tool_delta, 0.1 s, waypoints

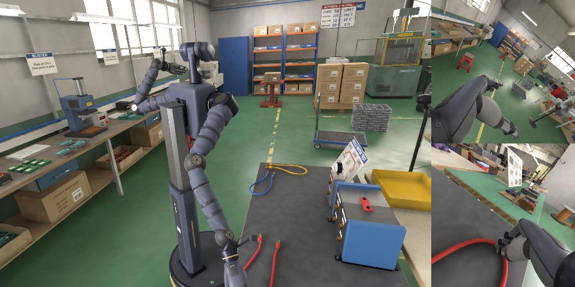R 59 847 581, 26 95 -16, 2 -17 -99, 0, tips 15 39 125, 24 45 124, 6 53 126, -10 41 57, -21 40 52. L -221 155 1771, 94 31 17, 20 -4 -98, 96, tips 15 12 123, 21 -106 124, 4 -106 125, -13 -107 122, -28 -104 102. Base. Camera 867, -2 38 92, 100 6 0

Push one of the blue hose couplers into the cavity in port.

R507505476500500500501t501503498i500508502m501503498r500500501l500500501 L501501500 B500500500
